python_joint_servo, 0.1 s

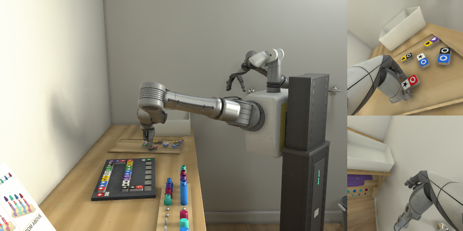R joints 42 82 -2 123 82 -97 44, 547 -424 1061, 0 0 -100, 100 0 0, 104, tips 9 -10 133, 25 112 135, 7 113 135, -11 113 131. L joints 91 83 -104 122 80 -28 21, 609 281 824, 0 0 -100, -74 68 0, 20, tips 14 -26 134, 16 -75 135, 7 -47 81, -11 -43 71. Torso joints 553. Base. Camera -694 1424 1349, 69 -70 -20, -72 -70 -2
right.servo_j([0.734, 1.438, -0.034, 2.140, 1.423, -1.699, 0.769])
right.gripper.move(0.104)
right.move_thumb(0.009, -0.010, 0.133)
right.move_index(0.025, 0.112, 0.135)
right.move_middle(0.007, 0.113, 0.135)
right.move_ring(-0.011, 0.113, 0.131)
left.servo_j([1.589, 1.442, -1.821, 2.121, 1.392, -0.496, 0.365])
left.gripper.move(0.020)
left.move_thumb(0.014, -0.026, 0.134)
left.move_index(0.016, -0.075, 0.135)
left.move_middle(0.007, -0.047, 0.081)
left.move_ring(-0.011, -0.043, 0.071)
torso.move(0.553)
base.move(0.000, 0.000, 0.000)

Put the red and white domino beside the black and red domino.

left.gripper.move(0.014)
left.move_thumb(0.015, -0.031, 0.134)
left.move_index(0.016, -0.071, 0.135)
left.move_ring(-0.011, -0.043, 0.072)
